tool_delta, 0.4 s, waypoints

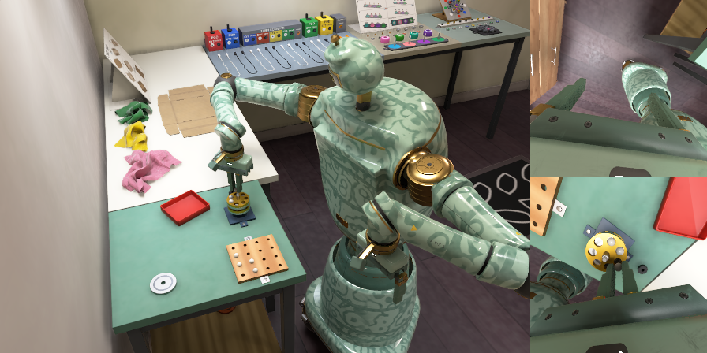R -124 834 1088, 0 100 0, -91 0 41, 13. L 232 788 663, 7 100 4, -50 0 87, 110. Base. Camera 924, -2 59 81, 100 4 0

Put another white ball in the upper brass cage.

R501499511500500500515 L500500500
